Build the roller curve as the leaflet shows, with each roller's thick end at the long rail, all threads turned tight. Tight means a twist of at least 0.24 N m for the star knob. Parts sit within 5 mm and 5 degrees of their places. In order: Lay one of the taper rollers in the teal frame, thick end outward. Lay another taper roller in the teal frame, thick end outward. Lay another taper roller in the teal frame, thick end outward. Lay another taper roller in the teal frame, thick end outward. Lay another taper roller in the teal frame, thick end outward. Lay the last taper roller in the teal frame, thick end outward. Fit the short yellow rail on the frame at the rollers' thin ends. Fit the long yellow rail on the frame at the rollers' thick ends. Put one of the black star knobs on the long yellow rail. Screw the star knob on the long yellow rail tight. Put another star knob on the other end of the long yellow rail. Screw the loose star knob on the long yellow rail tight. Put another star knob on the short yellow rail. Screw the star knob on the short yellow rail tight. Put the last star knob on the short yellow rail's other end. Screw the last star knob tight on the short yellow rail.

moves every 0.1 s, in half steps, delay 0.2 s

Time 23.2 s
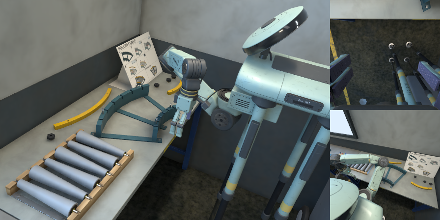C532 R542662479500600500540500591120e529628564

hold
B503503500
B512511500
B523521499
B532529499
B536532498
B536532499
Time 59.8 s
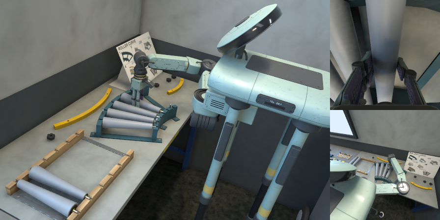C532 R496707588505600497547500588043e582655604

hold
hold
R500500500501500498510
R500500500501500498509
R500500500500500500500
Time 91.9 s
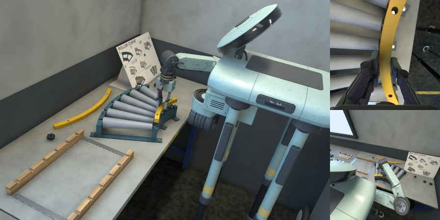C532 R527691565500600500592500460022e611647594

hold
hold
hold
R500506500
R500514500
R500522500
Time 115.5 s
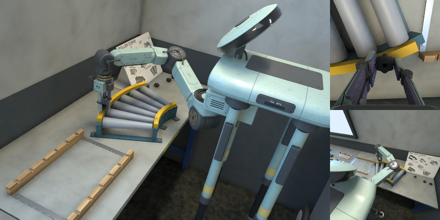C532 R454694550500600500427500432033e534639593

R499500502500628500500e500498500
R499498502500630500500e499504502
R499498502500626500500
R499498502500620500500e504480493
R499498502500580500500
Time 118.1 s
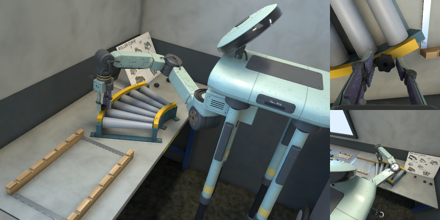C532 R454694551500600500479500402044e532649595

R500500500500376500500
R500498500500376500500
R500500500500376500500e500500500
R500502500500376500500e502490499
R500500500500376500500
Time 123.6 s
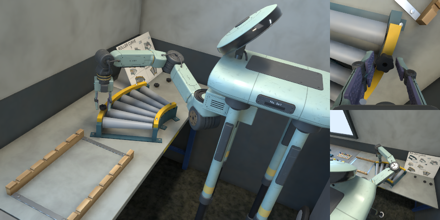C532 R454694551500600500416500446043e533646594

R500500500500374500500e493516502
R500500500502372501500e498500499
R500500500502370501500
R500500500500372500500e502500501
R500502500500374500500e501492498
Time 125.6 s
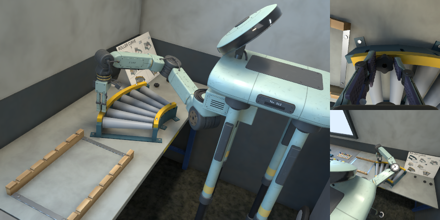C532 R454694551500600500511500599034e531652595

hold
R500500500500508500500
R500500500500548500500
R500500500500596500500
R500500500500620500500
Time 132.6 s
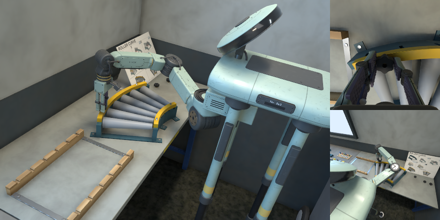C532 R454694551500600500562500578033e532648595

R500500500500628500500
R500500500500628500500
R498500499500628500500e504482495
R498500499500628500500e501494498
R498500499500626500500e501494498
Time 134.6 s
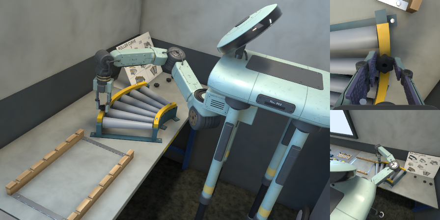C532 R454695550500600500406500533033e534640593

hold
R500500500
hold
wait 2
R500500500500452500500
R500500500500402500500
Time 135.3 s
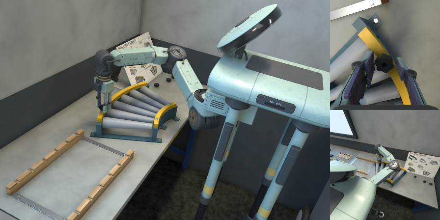C532 R454695551500600500422500563044e535637592

R500500500500376500500
R500500500502376501500e489538509
R500500500502376501500
R500500500500374500500
R500500500500374500500
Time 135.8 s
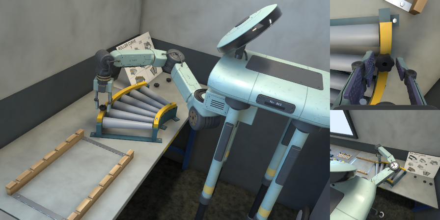C532 R454695551500600500402500482044e533645594

R500500500500374500500
R499500498500376500500e498502499
R500500500500374500500
R500500500500374500500
R500502500500374500500e502498501
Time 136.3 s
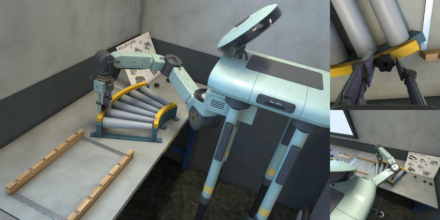C532 R454694551500600500483500402044e532649595

R500502500500376500500
R502498501500378500500
R500500500500374500500e504498501
R498500499500374500500e504488499
R500498500500376500500
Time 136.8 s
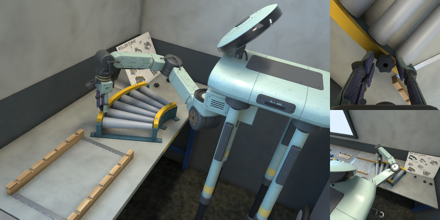C532 R454695551500600500580500441044e531651595

R500500500500374500500e502498501
R500502500500376500500e502492499
R500500500500384500480
R500500500500424500500
R499500502500468500500
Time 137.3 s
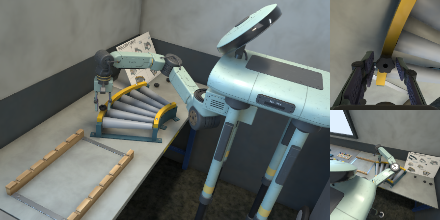C532 R454695551500600500591500542043e532650595

hold
hold
hold
R500500500500508500500
R500500500500546500500
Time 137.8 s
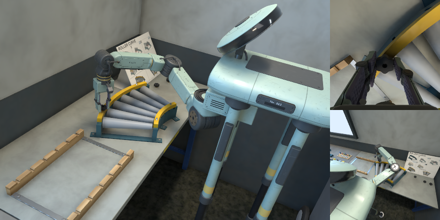C532 R454695551500600500584500555034e531651595

R500500500500590500500
R500500500500614500500
R498500499500620500500
R498500499500622500500
R498500499500620500500
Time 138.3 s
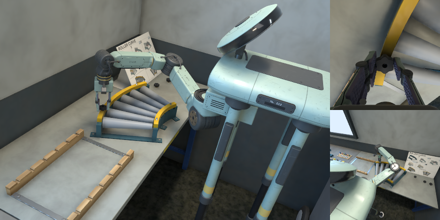C532 R455695551500600500600500495034e533646594

R498500499500620500500
R498500501500618500500e504476493
R498500501500620500500e499494498
R498500501500620500500
R498500501500620500500e496502499
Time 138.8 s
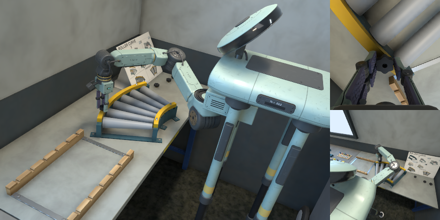C532 R455695551500600500546500411034e535640593

R498500501500620500500e496502499
R498500501500620500500e499496498
R497500503500618500500e498502499
R497500503500620500500
R497500503500620500500e498508501
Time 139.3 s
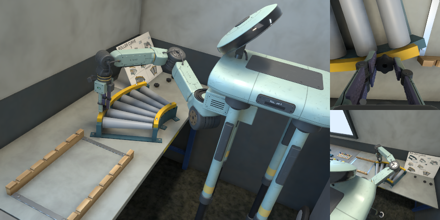C532 R455695550500600500437500422034e534639593

R499500504500622500500e498504501
R499500504500614500500
R499500504500590500500e499504502
R499500504500562500500e496518505
R499500504500546500500
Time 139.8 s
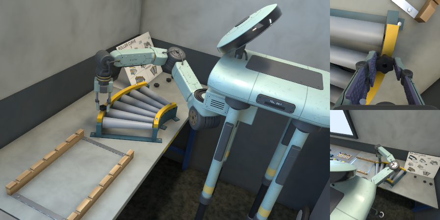C532 R454695550500600500400500502034e534639592

R501500504500544500500
R501500502500544500500
R499500502500542500500
R500500500500528500500
hold
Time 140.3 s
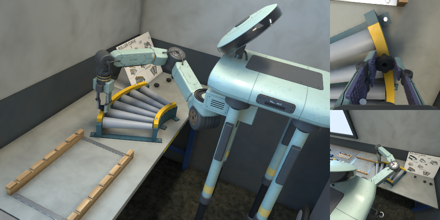C532 R454695551500600500410500543034e535639592

hold
R498500499500516500500
R498500499500528500500
R498500499500524500500
R498500499
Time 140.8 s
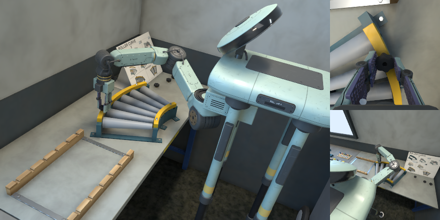C532 R455695551500600500415500552034e535637592

hold
hold
R498500499500504500510
hold
hold
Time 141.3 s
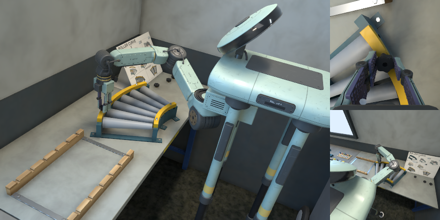C532 R455695551500600500418500558034e535637592

hold
hold
hold
R500490500
R500478500
R500460500
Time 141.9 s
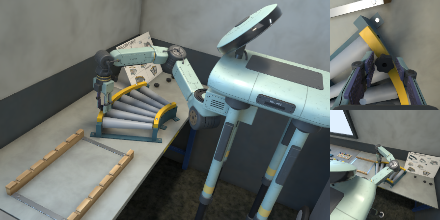C532 R454695551500600500419500559044e535636592

R500448500e502484492
R500452500
R500468500
R500486500
hold
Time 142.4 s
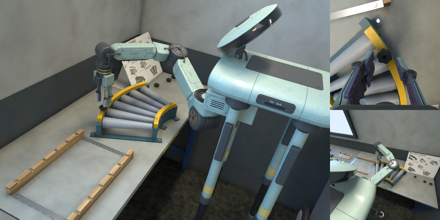C532 R454685551500600500419500559044e535633590

R500500500
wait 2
B499496500
B498490500
B497483500
B495477500
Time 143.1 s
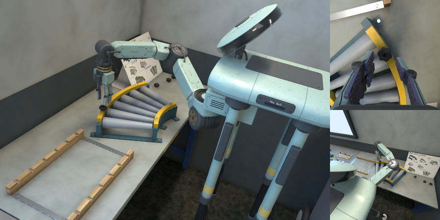C532 R455684551500600500419500559044e536632591

B494470500
B493465500
B493461500
B492459500
B492456500
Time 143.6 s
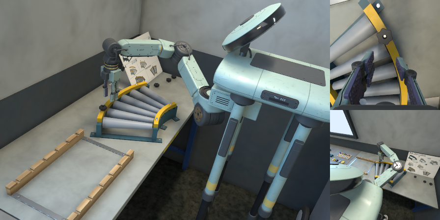C532 R464683565500600500419500559044e545632604

B492456500
B492457500
B493461500
B493464500
B494469500
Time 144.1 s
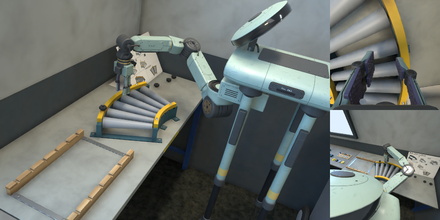C532 R477684583500600500419500559044e558632622

B495474500
B496480500
B497487500
hold
hold
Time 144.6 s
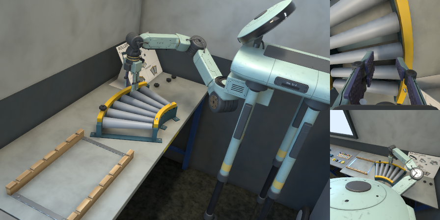C532 R484684593500600500419500559044e565632632

hold
R504500514500484500508 B500499500
R514500531500466500500
R525500557500436500500
R533500576500410500500
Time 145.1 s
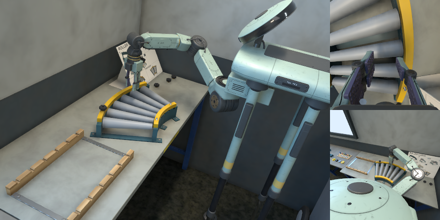C532 R485683595500600500415500553048e567634634

R539500590500396500500
R541500597500388500500
R543500599500384500500
R541500597502384501500
R541500597502384501500e545544523
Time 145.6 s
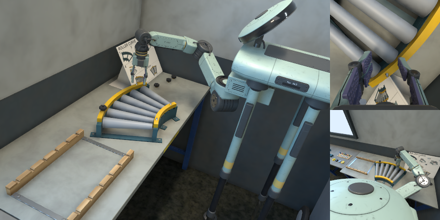C532 R495683618500600499407500464052e580644643

R542502595502386501500
R542502595501386498500
R540500594501388498500e541512508
R538500592502390501500e541496503
R540500593502390501500e539498503
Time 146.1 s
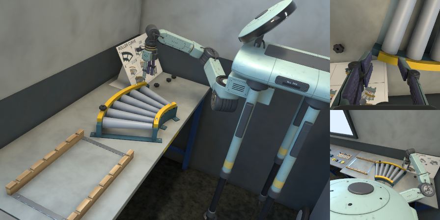C532 R506684643500600499479499402052e591652647

R540504593502390501500e530510504
R539510590500390500500e531496500
R537532589502392501500e538478496
R535560583502400501500e537478496
R530586565502422501500e530508502
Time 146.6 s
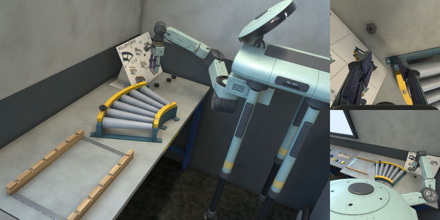C532 R516686667500600499569500427052e600651647

R519600543502450501500
R507588519502474501500
R503564505
R500532500
R500512500
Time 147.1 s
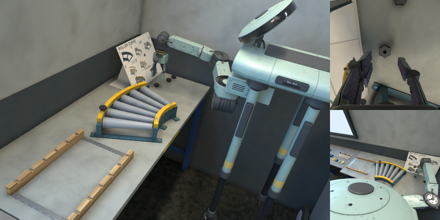C532 R520706677500600500592500461052e606657648

R498502499
hold
hold
hold
R500508500
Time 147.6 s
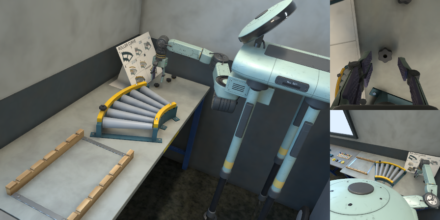C532 R520709676500600500592500461052e606658648

R500520500
R500538500
R500546500
R500542500500498500500
R500528500
R501516498
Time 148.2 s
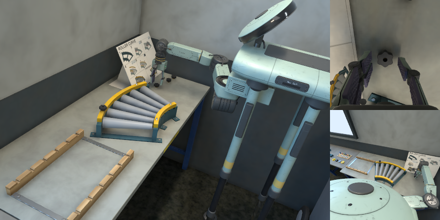C532 R520717676500600500592500461052e606662649

R500506500
hold
R500498500500500500472
R500498500
hold
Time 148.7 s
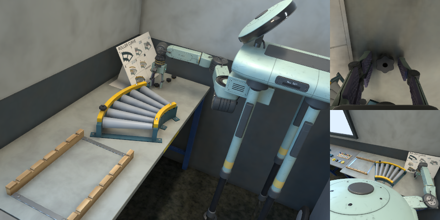C532 R520719676500600500592500462052e606663649

hold
hold
hold
hold
hold
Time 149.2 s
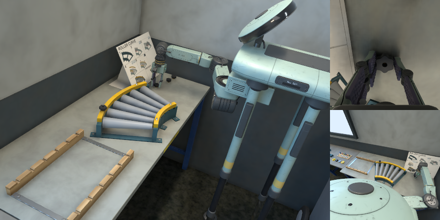C532 R520719676500600500592500462034e606663649

hold
hold
R500482500
R500460500
R499428498500498500500
R494404490500490500500
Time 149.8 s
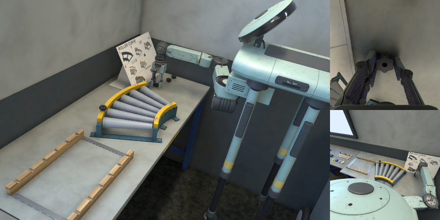C532 R520716676500600500592500462033e606661649

R482388474500468500500
R467390453501442498500
R455408431501418498500
R446434418500402500500e458452486
R442464411498392499500e456464487
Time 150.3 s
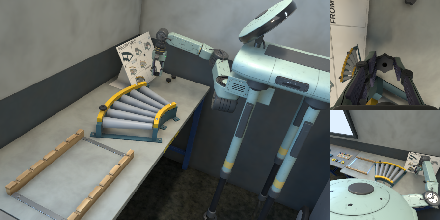C532 R514690668500600500600500497033e600649647

R441486408498392499500e448490494
R441500408498392499500
R442502411500394500500
R442500411500392500500
R447502416500398500500
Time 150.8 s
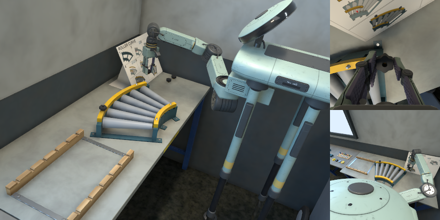C532 R499686645500600500560500580033e587646645

R454508429499414502500
R467516449499436502500
R481526472500464500500
R493532490500484500500
R499524498
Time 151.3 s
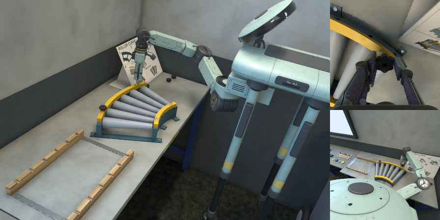C532 R490688629500600500500500600033e576650643

hold
hold
hold
R501500502
hold
hold
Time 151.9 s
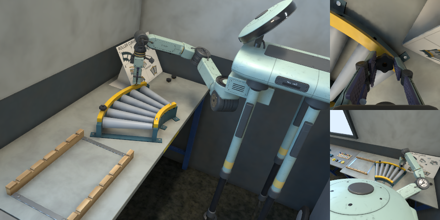C532 R489691629500600500497500600033e576651644

R502502501
R502506501
R500510500
R500510500
R500510500
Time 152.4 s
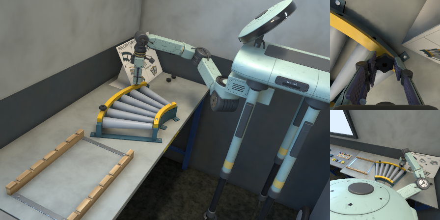C532 R490692629500600500497500600033e576652644

hold
R500504500
hold
hold
R500502500500550500500
R502502501500600500500
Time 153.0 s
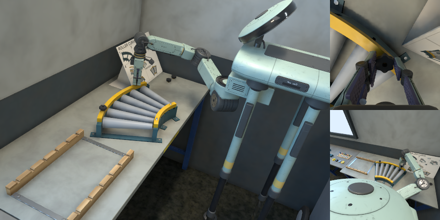C532 R489694629500600500497500600033e576653644

R502502501500624500500
R500502500498626499500
R500502500498626499500
R500502500500626500500
R502502501500626500500
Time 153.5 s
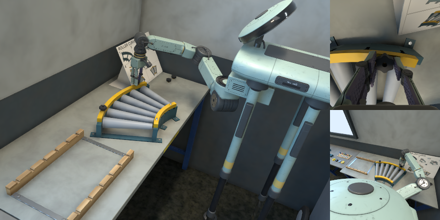C532 R489694629500600500575500566033e577648643

R501502502500628500500
R501502502500626500500
R501502502500626500500e507466490
R501502502500630500500
R501502502500626500500e503490497
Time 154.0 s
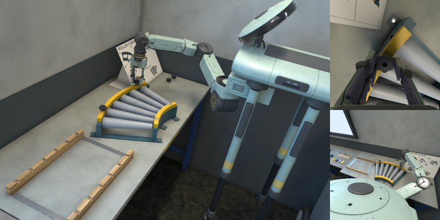C532 R489694629500600500587500452033e578641641

R501502502500630500500
R503500503500628500500e501506502
R503500503500630500500e501504502
R503500503500628500500
R504500501500628500500e501502502
